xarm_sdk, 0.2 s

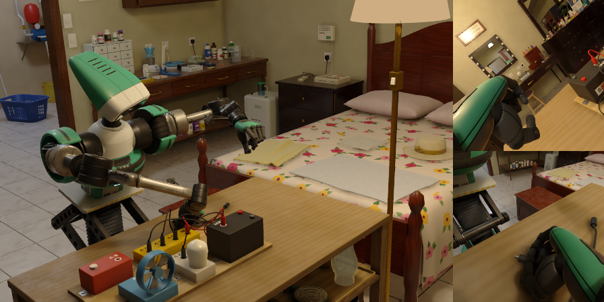R 444 -2 -4, -47 -28 -84, -50 86 -1, 1, tips 17 35 105, 19 58 107, 7 44 67, -10 40 60, -21 40 54. L 603 222 228, 52 -19 -84, -78 31 -55, 11, tips 18 -28 106, 17 -65 108, 7 -43 74, -10 -40 66, -22 -39 60. Camera 1810 -1114 815, -67 67 -31, 72 69 -5
right.set_servo_cartesian([443.8, -1.9, -3.6, -179.6, -33.2, -149.9])
right.set_gripper_position(7)
right.move_thumb(17.0, 35.2, 105.3)
right.move_index(18.5, 57.7, 107.3)
right.move_middle(6.6, 44.3, 67.2)
right.move_ring(-10.0, 40.2, 59.7)
right.move_little(-21.3, 40.0, 53.8)
left.set_servo_cartesian([603.4, 221.8, 228.1, -146.7, 0.7, -111.0])
left.set_gripper_position(98)
left.move_thumb(17.7, -28.4, 106.0)
left.move_index(17.4, -65.5, 107.8)
left.move_middle(6.6, -43.3, 73.9)
left.move_ring(-9.6, -40.4, 65.9)
left.move_little(-21.5, -39.3, 59.8)

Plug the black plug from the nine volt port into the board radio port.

right.set_servo_cartesian([443.8, -3.7, -6.6, -179.3, -33.6, -150.2])
right.set_gripper_position(0)
right.move_thumb(19.7, 52.5, 95.4)
right.move_index(22.4, 40.1, 96.0)
right.move_middle(6.6, 44.3, 64.2)
right.move_ring(-10.0, 41.2, 56.7)
right.move_little(-21.3, 41.0, 51.8)
left.set_servo_cartesian([603.9, 221.5, 227.8, -146.7, 0.7, -111.0])
left.move_thumb(17.7, -27.6, 106.5)
left.move_index(17.5, -66.2, 108.0)
left.move_middle(6.6, -43.3, 74.0)
left.move_ring(-9.7, -40.4, 65.9)
left.move_little(-21.7, -39.1, 59.9)
